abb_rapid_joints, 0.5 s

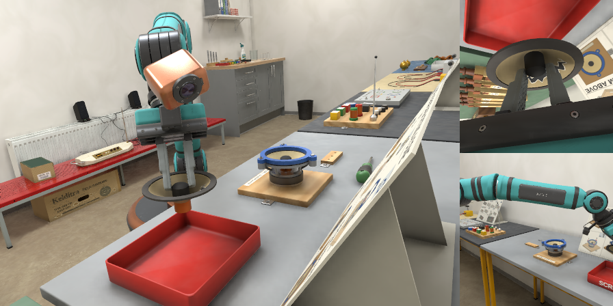R joints 28 23 76 2 48 -4, 904 -440 151, 49 -23 -84, 42 91 0, 26. Camera 1368 -647 346, -80 53 -30, 57 82 -8
MoveAbsJ [28.0,23.5,75.7,2.4,48.0,-4.1], vmax, fine, tool0;
g_MoveTo 26.3;

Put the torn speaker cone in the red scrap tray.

MoveAbsJ [27.7,24.3,80.1,-0.5,42.6,0.1], vmax, fine, tool0;
g_MoveTo 21.9;
